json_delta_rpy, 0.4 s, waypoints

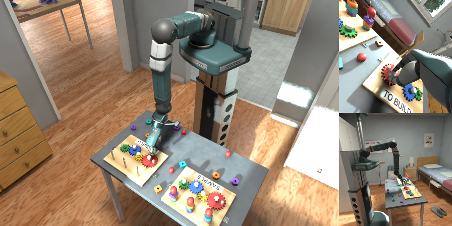R 492 192 77, 0 0 -100, 93 37 0, 4, tips 15 35 124, 15 63 125, 6 45 62. Base. Camera 852 863 1020, -42 -61 -67, -82 57 -2

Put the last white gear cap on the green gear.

{"arm": {"position": {"x": 59.0, "y": -90.1, "z": 10.0}, "rotation": {"roll": -0.4, "pitch": -0.3, "yaw": -12.1}, "grip": 0.00, "thumb": {"thumb_x": 1.6, "thumb_y": 9.7, "thumb_z": -3.0}, "index": {"index_x": 1.3, "index_y": -9.9, "index_z": -2.8}, "middle": {"middle_x": 0.0, "middle_y": 0.0, "middle_z": -0.1}}, "base": {"forward": 0.0, "left": 0.0, "turn_left": 0.1}}
